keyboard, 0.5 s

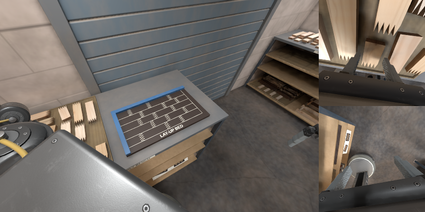R 509 408 162, 0 100 0, 88 0 -48, 110. L -422 591 172, 11 97 -22, 89 0 45, 58. Base. Head 29 49. Camera 639, 0 75 66, 100 0 0

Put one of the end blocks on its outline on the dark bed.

L> f20
